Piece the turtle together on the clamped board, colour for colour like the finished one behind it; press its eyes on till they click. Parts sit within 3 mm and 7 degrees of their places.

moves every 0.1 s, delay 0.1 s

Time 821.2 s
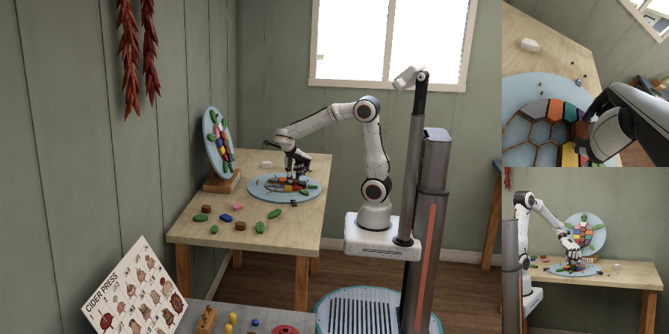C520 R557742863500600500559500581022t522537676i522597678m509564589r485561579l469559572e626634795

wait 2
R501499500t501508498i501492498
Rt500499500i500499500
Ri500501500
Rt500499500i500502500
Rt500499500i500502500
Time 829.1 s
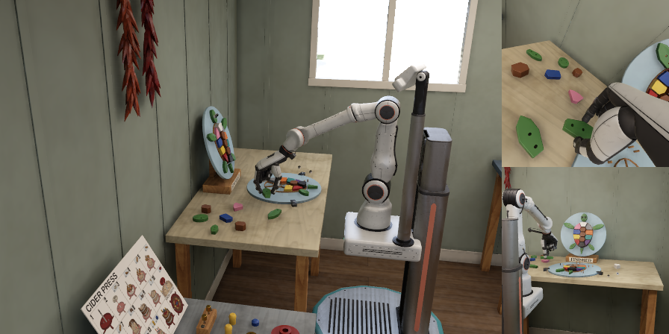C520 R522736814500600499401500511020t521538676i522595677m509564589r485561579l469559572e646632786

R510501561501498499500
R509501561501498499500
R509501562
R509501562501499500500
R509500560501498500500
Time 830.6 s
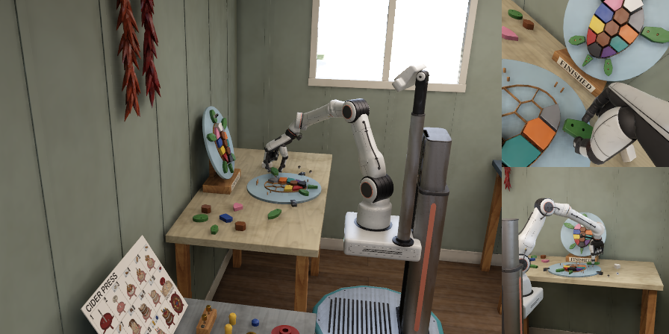C520 R533742899500600500400500502020t521538676i522595677m509564589r485561579l469559572e620643822

hold
hold
hold
hold
R501499498
hold
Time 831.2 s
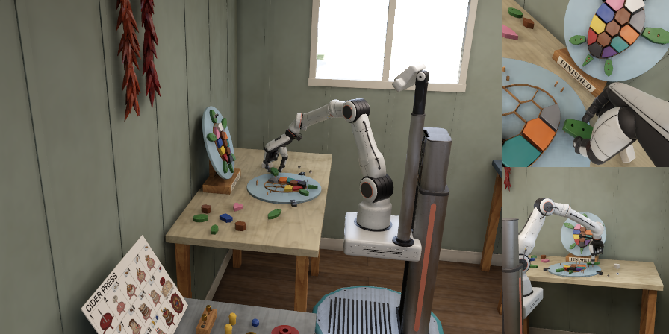C520 R533742898500600501400500502020t521538676i522595677m509564589r485561579l469559572e620642822

hold
hold
R502501499
R504504499500499500500
R503505499
R501506499
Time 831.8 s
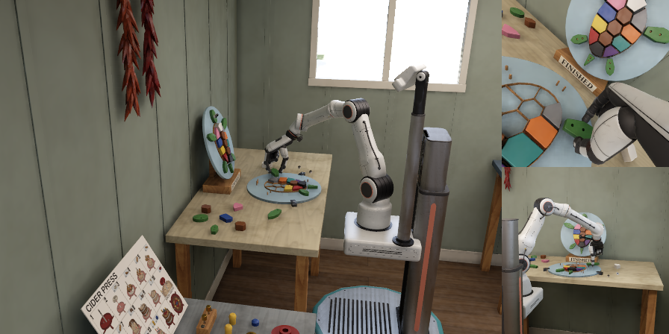C520 R534743898500600500400500501020t521538676i522595677m509564589r485561579l469559572e620642822

R501507499
R501508499
hold
R500501499
hold
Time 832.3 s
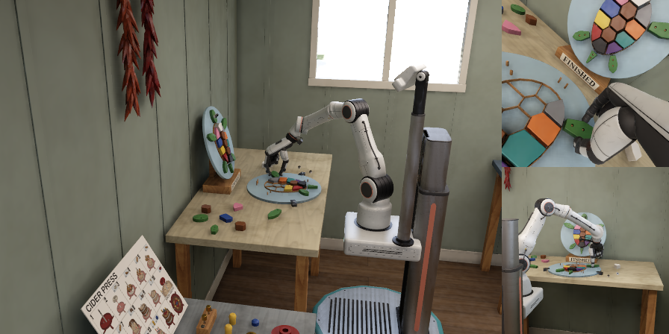C520 R534747898500600500400500501020t521538676i522595677m509564589r485561579l469559572e620643823

hold
Rt501511498i501488498
R501500499t500504499i500496499
Rt500499500i500501500
R501498499t500499500
Rt500498500i500502500
Rt500498500i500502500
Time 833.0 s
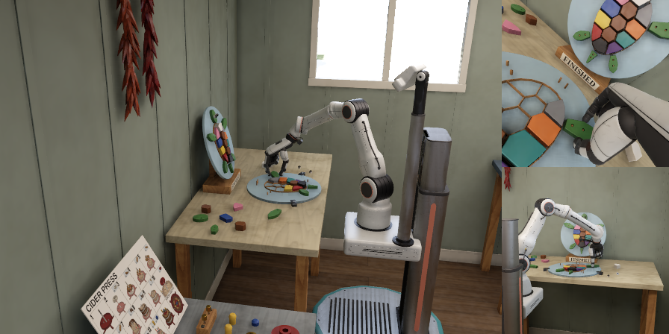C520 R534747898500600500400500501023t521537676i522597678m509564589r485561579l469559572e620643823

R500498500t500494500i500506500m500499503r500499502l500499502
R500496499t500488500i500511500m500499508
R500488499t500488500i500511500m500497510r500497508l501497507
R499480496m500499510r500498505l501499504
R494477485t500496500i500503500m500500508r501496506l501498507
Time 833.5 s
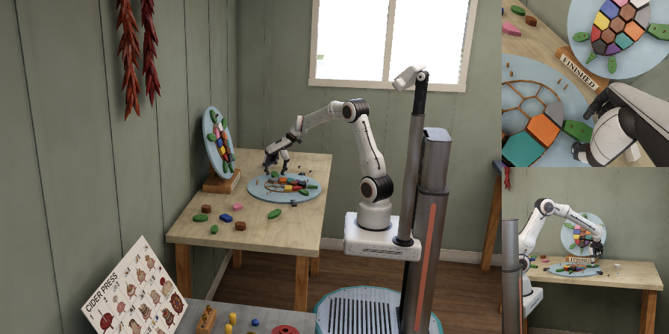C520 R534743898500600500400500501040t521524676i522610678m509561598r485558585l469557577e620642821

R488479471500499500500r501498505l501499506
R481486458m500500503
R477493450500498500500r500500503
R475498445500497500500r499501502l501500501
R475499444r499501502
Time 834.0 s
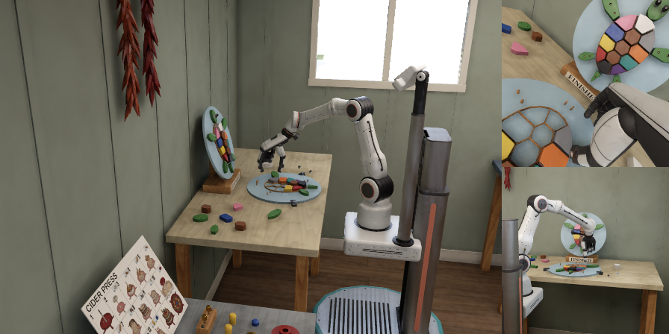C520 R525736878500600501400500499044t521521676i522611678m509561605r486556592l470556584e623637809

R475499443499498500500
R475498443499498500500
R474499443499498501500
R474499444499497501500r500500501
R475499445
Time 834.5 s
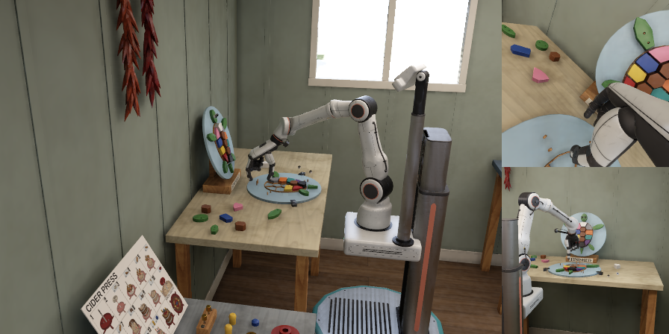C520 R510736846500600500400500495044t521521676i522611678m509561605r486557593l470556584e623635799

R475499443500498501500
R475500443500498501500
R475500445499498501500
R477503451499498501500
R481507457499498501500
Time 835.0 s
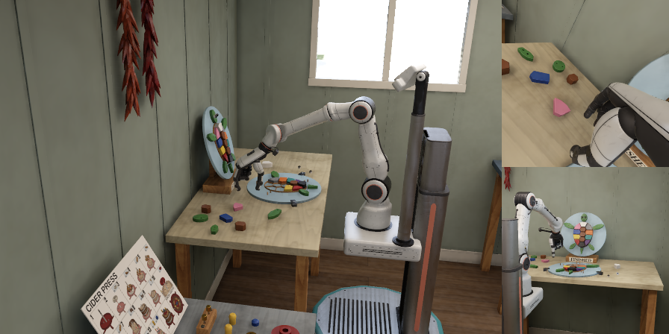C520 R498736818500600501400500492044t521521676i522611678m509561605r486557594l470556584e621635794

R487512470
R493514484499499501500
R498509495
hold
R501499501
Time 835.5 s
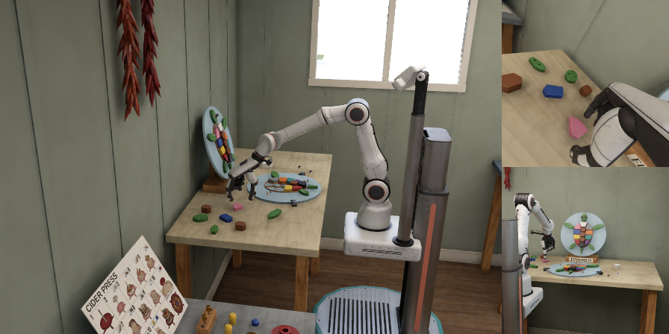C520 R491742804500600500401500490044t521521676i522611678m509561605r486557594l470556584e616636793

hold
hold
hold
R502499501
R502500502
hold
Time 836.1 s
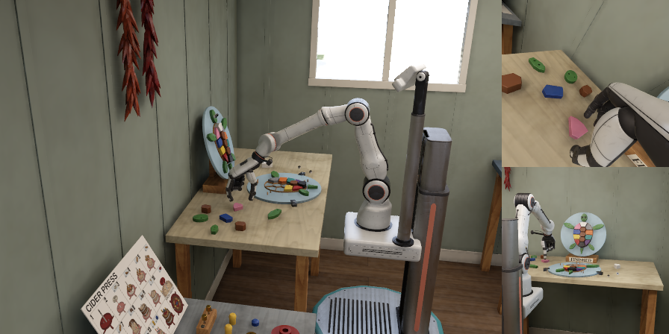C520 R492742804500600500401500490044t521521676i522611678m509561605r486557594l470556584e616636793

R501499501
hold
hold
R496504500500501500500t500505500i500495500
R491509499
R492512499t500505500i500496500
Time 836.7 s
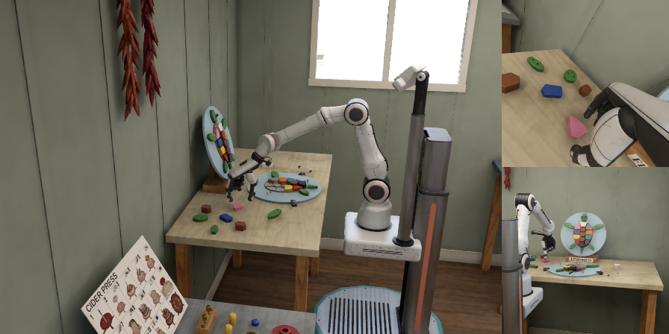C520 R489744804500600500400500490039t521525676i522607678m509561605r486557594l470556584e614637793

R496511499i500498500r500501500
R499512500t501508499i501493499m500500497r500501497l500500498
R500510500t500501500i500499500m500501500r500501500l500499500
R501506500t500506500i500493500m500500499r500500499l500500499
Rt500497501i499503501m500500502r500500502l500500501
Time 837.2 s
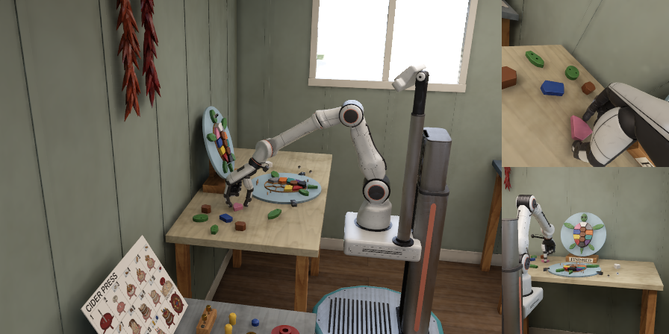C520 R488750804500600500400500490031t521530676i522603678m509562604r486557593l470555584e610638794

hold
Rr500500501
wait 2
Rt500506500i500493500
Rt500512500i500488500
Rt500504499i500496499
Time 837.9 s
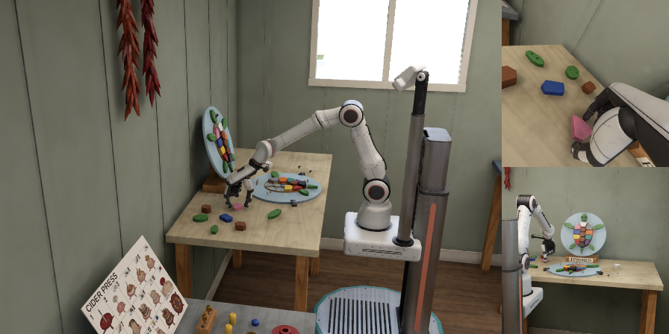C520 R488750804500600500400500490029t522531677i521602678m509562605r486557594l469555584e610639794

Rt500509498i501491498m500500497r500500497l501501498
Rt501514497i502486496m500499495r500500496l501501496
Rt501517497i502484497r500500496
R501493500m500500495r500500496l501501496
R501483500i502484496m500500495r500500496l501501497
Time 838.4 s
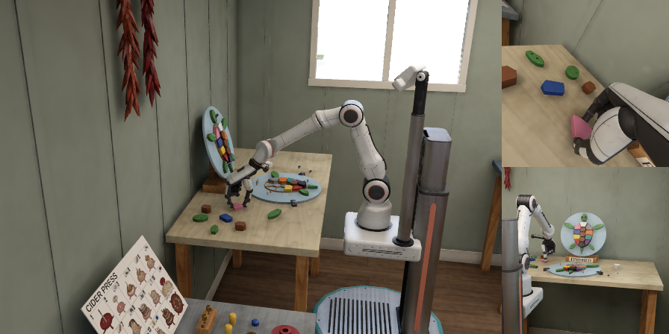C520 R488750804500600500400500490020t522537676i522597678m509561601r486557590l470556581e611638794

R502475501m500500496r500501496l501501497
R504472504500499500500m500500496r500501496l500501497
R510475513500495500500m500500496r500501496l500501497
R520480525500490499500m500500496r499501496l500501497
R528486536500485499500m500501497r499501497l500501497
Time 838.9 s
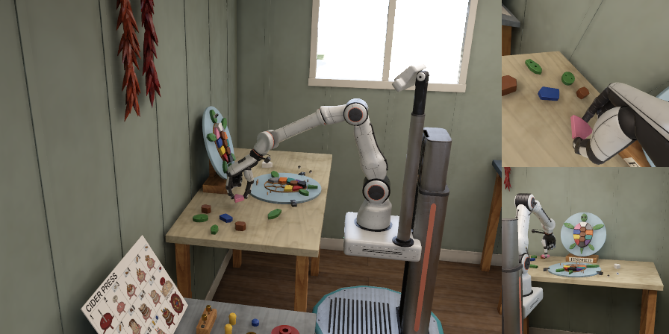C520 R491738808499600500401500485021t522537676i522596678m509561593r486558583l470558575e617636794

R533493542499482500500
R536498546499481500500m500502498r500502498
R538501549499480499500
R539501550500479499500
R538502550500479499500
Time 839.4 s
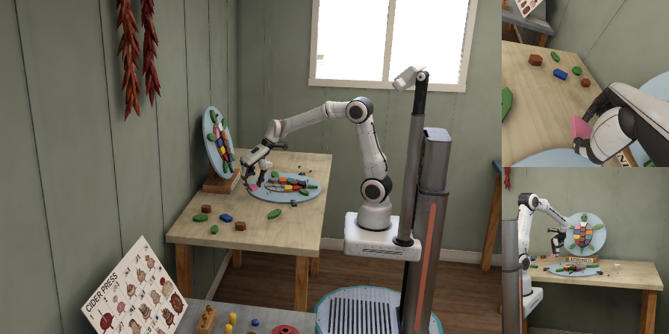C520 R507735829499600500410499456022t522537676i522596678m509563590r486560580l469559573e620636800

R538503549499480498500
R535506544499482498500
R529510537500485498500
R519514524500490498500
R510514512500495498500
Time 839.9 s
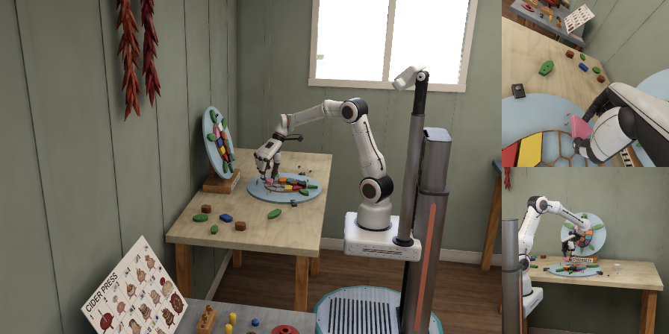C520 R526738855498600500432499426022t522537676i522596678m509563590r486560580l469559573e615642815

R505508504
R502502501
hold
Rt502516496m500501499r499501499
hold
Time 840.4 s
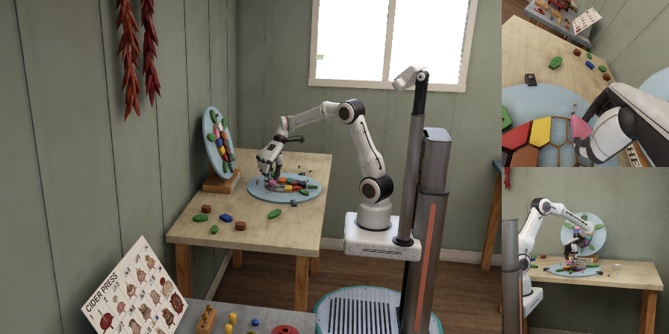C520 R528741857500600499434499425022t522537676i522596678m509563590r486560580l469559573e614642817

hold
R501499498500499500500
hold
hold
hold
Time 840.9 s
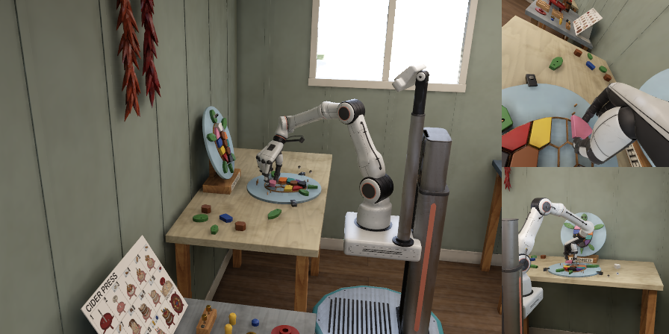C520 R528741857500600500435500424022t522537676i522596678m509564589r485561580l469559573e614642817

R500502501500501500500
R500505502
R501507501500501500500
R501507499
R501507499
R501507500
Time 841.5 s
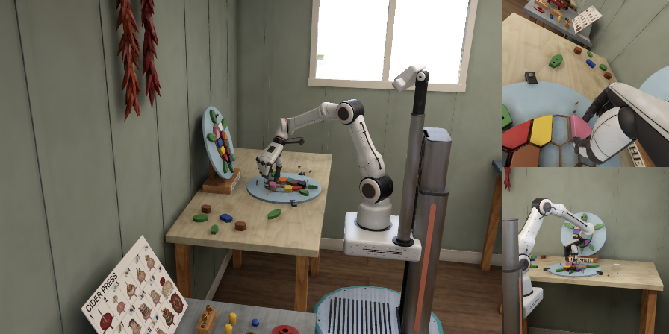C520 R528744857500600499434500425022t522537676i522596678m509564589r485561580l469559573e613643818

R501504500
hold
R500499499
hold
Rt501512497i501489497
R501500500t500504499i500496499
Rt500499500i500501500
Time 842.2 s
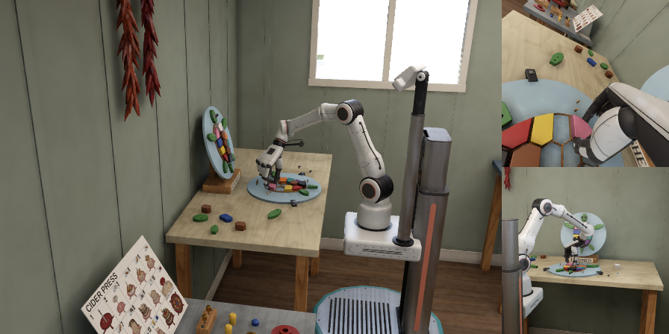C520 R528747857500600499434500425022t522537676i522596678m509564589r485561580l469559573e613643818

Rt500499500
R501498499t500498500i500501500
Rt500498500i500502500
R501498499t500494500i500506500m500499503r500499502l500499502
R501498500t500492500i500508500m500499508l500500504
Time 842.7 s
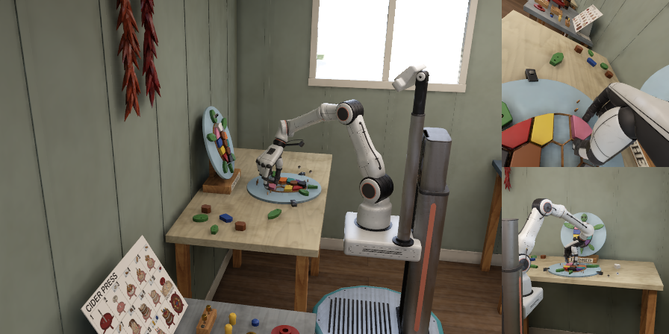C520 R528747857500600500434500425027t522534676i522599678m509564589r485561580l469559573e613643818

R501496500m500499508r500497508l501497507
R500489499m500500509r500498506l501499504
R499481497m499499508l502497505
R493478487500502500500m499499507r500500503l501498504
R487480474500505500500m500499504r500500503l501498504
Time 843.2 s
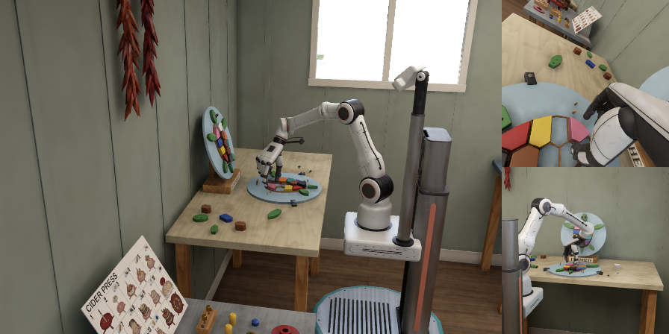C520 R527741856500600500434500425037t522526676i522607678m509562603r486558588l470556580e614642815

R481487462500507500500r500500503
R475493453500508500500r500500503l501501502
R472497448500509500500r500500503
R472498448500510501500
R472499446500510501500
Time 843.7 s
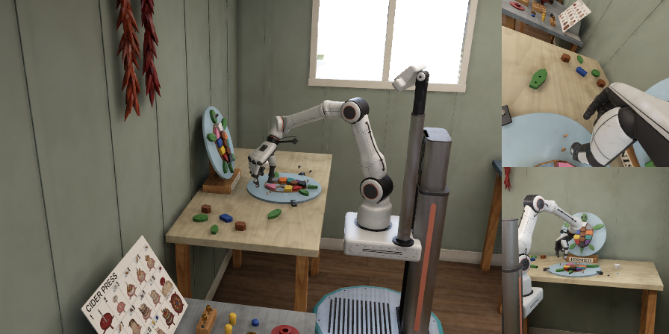C520 R516736836501600500425501434037t522526676i522607678m509562605r486558592l470555584e617638806

R472499446500510502500
R472499447500510502500
R472499448500509502500
R472499447500509502500
R472499447500510502500
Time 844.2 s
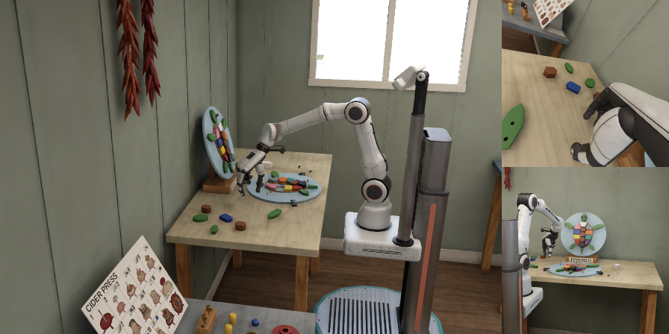C520 R499736804501600500413501451037t522526676i522607678m509562605r486558593l470556585e617636795

R472499448500510501500
R472499447500509501500
R472500448500509502500
R471499448500509502500
R472499448500509502500
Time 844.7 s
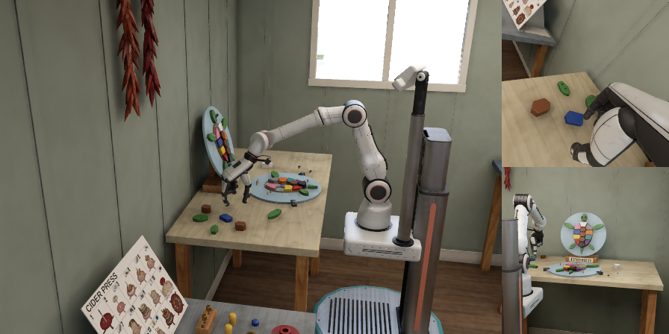C520 R483736775502600500405502468037t522526676i522607678m509562605r486558593l470556585e609639787

R473500448500509502500
R475504452499509502500
R477508459499508502500
R485512473500505501500
R493514486500502501500
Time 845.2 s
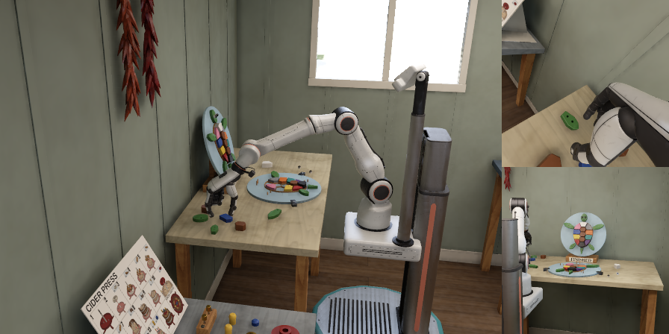C520 R470739749501600500401501483037t522526676i522607678m509562605r486558593l470556585e598645778

R498509496
hold
R500499501
hold
R500500501t500503500i500498500
